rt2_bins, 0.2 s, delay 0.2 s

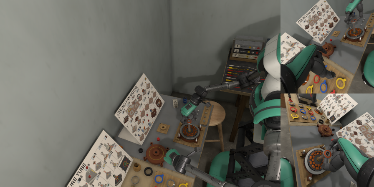R 413 14 128, -12 12 -99, 71 70 0, 18, tips 17 24 107, 18 68 108, 6 45 64, -10 43 56, -22 42 51. L 399 321 187, -11 -14 -98, -82 58 1, 55, tips 15 1 124, 15 -94 125, 6 -43 74, -10 -40 66, -22 -39 59. Base. Camera 238 836 1235, 37 -62 -70, -91 -39 -13

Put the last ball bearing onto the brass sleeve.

0 128 128 129 128 128 128 248 128 128 128 128 128 128 128 128 128 128 128 128 128 128 128 128 128 128 128 128 128 110 128 128 128 128 128 128 128 128 128 128 128 128 128 128 128 128 128 128
